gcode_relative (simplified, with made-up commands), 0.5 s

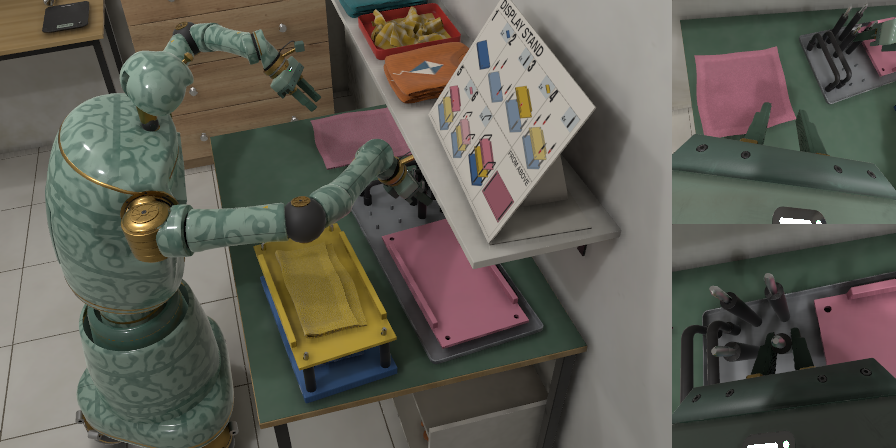R 782 -86 67, 62 8 -78, 13 -99 0, 21. L 575 242 187, 61 -27 -75, -42 -91 -1, 36. Base. Camera 347 -1391 1237, 12 73 -67, 97 -22 -7

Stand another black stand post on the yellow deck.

T1 G91 G1 X-8.4 Y-1.5 Z21.5 A0.0 B0.0 C0.0 S0.0
